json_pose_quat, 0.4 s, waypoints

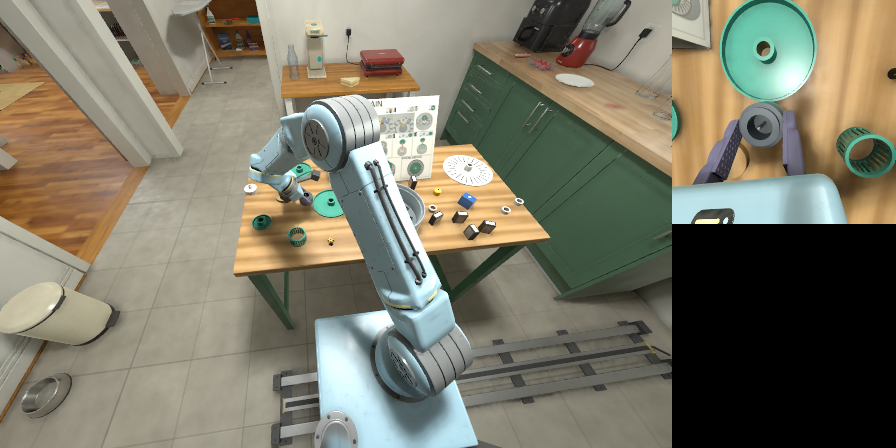R 546 209 930, 13 -49 -86, -97 -25 -1, 47. Base. Camera 14 176 1490, 60 -7 -80, -12 -99 0
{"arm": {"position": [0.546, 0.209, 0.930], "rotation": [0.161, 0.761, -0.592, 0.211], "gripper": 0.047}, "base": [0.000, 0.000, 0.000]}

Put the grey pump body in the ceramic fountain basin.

{"arm": {"position": [0.501, 0.060, 0.985], "rotation": [0.175, 0.723, -0.638, 0.199], "gripper": 0.038}}
